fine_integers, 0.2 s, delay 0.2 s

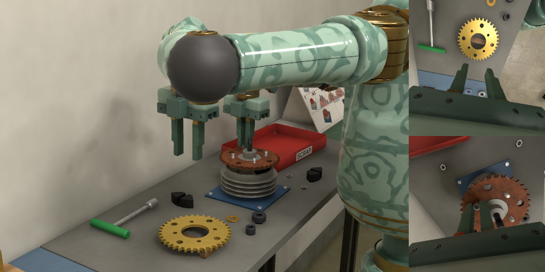R 418 -26 962, 0 0 -100, -99 12 0, 12. L 359 306 1052, 1 0 -100, -100 1 -1, 34. Base. Camera -196 1081 1402, 53 -79 -32, -83 -56 0
41827,-2597,96195,20846,-23502,-58,1223,35916,30558,105150,-22087,22308,-78,3377,0,0,0

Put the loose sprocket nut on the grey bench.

41921,-2685,98868,20452,-23846,-67,869,35928,30560,105135,-22085,22310,-73,3377,0,1,2
